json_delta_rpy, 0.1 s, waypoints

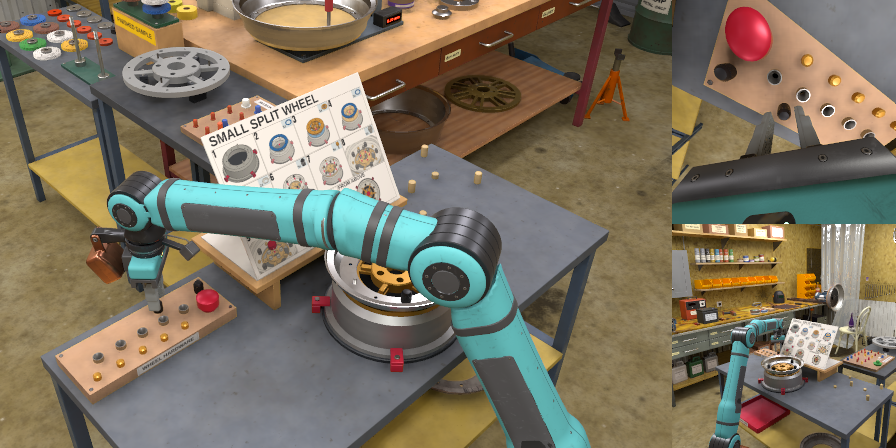R 678 549 34, 0 0 -100, -88 48 0, 30. Base. Camera -378 736 986, 70 -38 -60, -46 -89 2

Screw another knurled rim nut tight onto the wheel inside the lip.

{"arm": {"position": {"x": -0.2, "y": -0.6, "z": -11.4}}, "base": {"forward": 0.1, "left": -0.1, "turn_left": 0.0}}
